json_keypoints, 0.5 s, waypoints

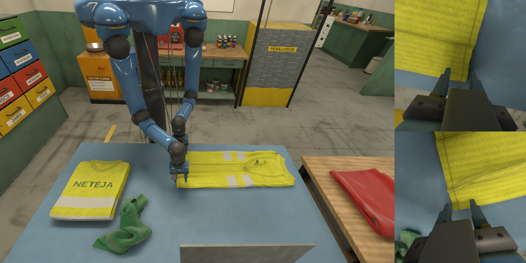R 520 -142 850, 5 4 -100, 53 84 6, 46. L 349 -34 849, 5 5 -100, -53 -84 -7, 46. Base. Camera 1036 -435 1690, -61 46 -65, 57 82 5
{"right": {"points": [514.4, -146.9, 969.8, 502.8, -169.8, 848.0, 538.0, -114.1, 852.0]}, "left": {"points": [342.7, -39.4, 968.4, 331.3, -61.8, 846.5, 366.6, -6.0, 850.9]}, "base": [0.0, 0.0, 0.000]}

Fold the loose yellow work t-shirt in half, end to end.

{"right": {"points": [514.1, -150.7, 940.4, 502.2, -170.0, 818.0, 537.4, -114.4, 823.6]}, "left": {"points": [341.5, -43.6, 938.6, 329.7, -62.3, 816.1, 365.0, -6.6, 822.1]}, "base": [0.1, 0.2, 0.000]}
